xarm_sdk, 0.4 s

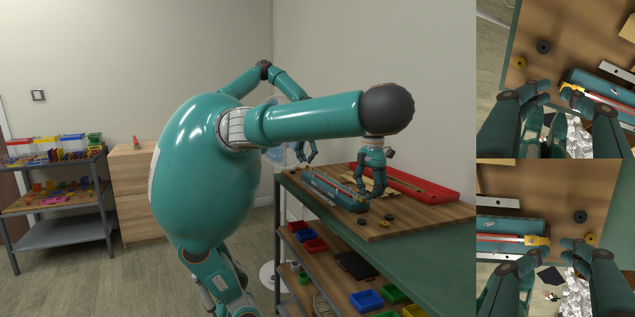R 417 -275 934, 0 0 -100, 11 -99 0, 15, tips 0 -17 146, 12 14 146, -12 15 146. L 420 113 935, 0 0 -100, 33 -95 0, 15, tips 0 17 145, 12 -15 146, -12 -15 146. Base. Camera -149 -908 1280, 24 93 -28, 96 -26 -4
right.set_servo_cartesian([416.6, -274.7, 933.8, 180.0, -0.1, 6.1])
right.set_gripper_position(99)
right.move_thumb(0.0, -17.2, 145.6)
right.move_index(11.5, 14.4, 146.5)
right.move_middle(-11.5, 14.6, 146.3)
left.set_servo_cartesian([420.1, 113.5, 935.3, -180.0, 0.1, 19.0])
left.set_gripper_position(101)
left.move_thumb(0.0, 17.1, 144.9)
left.move_index(11.5, -14.9, 146.4)
left.move_middle(-11.5, -15.0, 145.9)
base.move(0.0, 0.0, 0.0)

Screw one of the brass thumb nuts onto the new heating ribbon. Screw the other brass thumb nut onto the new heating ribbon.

right.set_servo_cartesian([416.7, -339.5, 923.0, 180.1, 0.0, 16.8])
right.set_gripper_position(266)
right.move_thumb(0.0, -29.0, 145.5)
right.move_index(11.5, 27.7, 146.5)
right.move_middle(-11.5, 27.8, 146.4)
left.set_servo_cartesian([423.3, 181.5, 924.5, -180.0, 0.2, 50.0])
left.set_gripper_position(265)
left.move_thumb(0.0, 28.8, 145.9)
left.move_index(11.5, -27.7, 147.2)
left.move_middle(-11.5, -27.8, 146.7)
base.move(0.1, 0.0, 0.0)
